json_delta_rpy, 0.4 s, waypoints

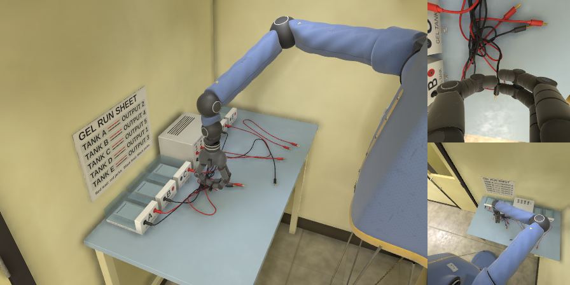R 703 -81 86, -1 3 -100, -96 -27 0, 0, tips 0 -14 159, 15 7 159, -15 11 160. Base. Camera 136 843 1016, 43 -71 -55, -86 -51 -2

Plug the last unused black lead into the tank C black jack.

{"arm": {"position": {"x": 24.7, "y": -0.9, "z": 4.0}, "rotation": {"roll": 1.1, "pitch": 0.1, "yaw": -30.4}, "thumb": {"thumb_x": 0.0, "thumb_y": 5.9, "thumb_z": -3.8}, "index": {"index_x": 0.0, "index_y": -1.1, "index_z": -0.9}, "middle": {"middle_x": 0.0, "middle_y": -5.4, "middle_z": -2.2}}}
